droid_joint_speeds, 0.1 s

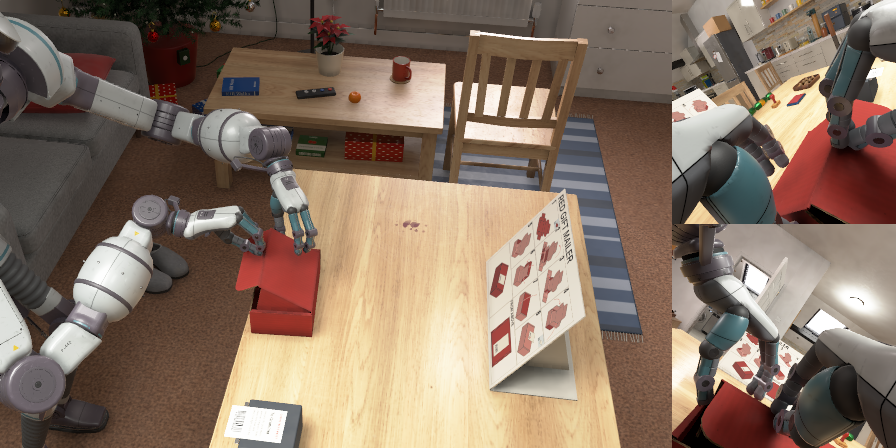R joints 56 29 -60 126 -29 -77 65, 675 18 929, 67 3 -74, 74 4 67, 0, tips 20 52 152, 30 66 155, 6 65 154. L joints 60 37 -34 103 68 -57 -9, 749 84 898, 9 -33 -94, -66 68 -30, 68, tips 21 -13 153, 30 -102 155, 5 -102 155. Torso joints 451. Base. Camera 1028 -1320 2161, -9 76 -64, 99 13 2

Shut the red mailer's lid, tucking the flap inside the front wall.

[-0.01, -0.01, -0.01, 0.00, -0.02, -0.01, 0.00, 1.00, 0.009, 0.107, -0.039, 0.000, -0.071, -0.030, 0.010, -0.039, -0.010, 0.00, 0.00, 0.00, 0.01, 0.00, 0.00, 0.01, 0.44, 0.000, 0.000, 0.000, 0.000, 0.000, 0.000, 0.000, 0.000, 0.000, 0.000, 0.000, 0.000, 0.00]
